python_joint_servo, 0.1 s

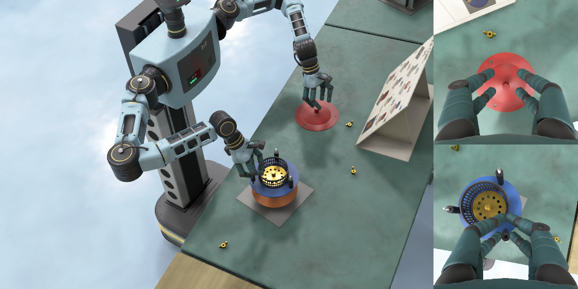R joints 84 66 -84 128 -109 75 -43, 464 -196 973, 39 12 -91, 29 -96 0, 0, tips 18 -6 130, 19 7 130, -19 13 131, -19 -14 131. L joints 61 74 -76 123 -116 67 -53, 456 261 885, 33 -9 -94, -27 -96 0, 35, tips 19 26 131, 19 -26 131, -19 -25 131, -19 26 131. Torso joints 692. Base. Camera 1097 -1034 2292, -46 49 -74, 81 57 -13
right.servo_j([1.458, 1.156, -1.466, 2.230, -1.905, 1.304, -0.759])
right.gripper.move(0.000)
right.move_thumb(0.018, -0.006, 0.130)
right.move_index(0.019, 0.007, 0.130)
right.move_middle(-0.019, 0.013, 0.131)
right.move_ring(-0.019, -0.014, 0.131)
left.servo_j([1.063, 1.285, -1.318, 2.149, -2.026, 1.163, -0.923])
left.gripper.move(0.035)
left.move_thumb(0.019, 0.026, 0.131)
left.move_index(0.019, -0.026, 0.131)
left.move_middle(-0.019, -0.025, 0.131)
left.move_ring(-0.019, 0.026, 0.131)
torso.move(0.692)
base.move(0.000, 0.000, 0.000)

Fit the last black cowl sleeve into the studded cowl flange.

right.servo_j([1.425, 1.158, -1.486, 2.228, -1.949, 1.271, -0.752])
right.move_thumb(0.018, -0.005, 0.129)
right.move_index(0.019, 0.003, 0.129)
right.move_middle(-0.019, 0.007, 0.129)
right.move_ring(-0.019, -0.007, 0.129)
left.move_middle(-0.019, -0.026, 0.131)
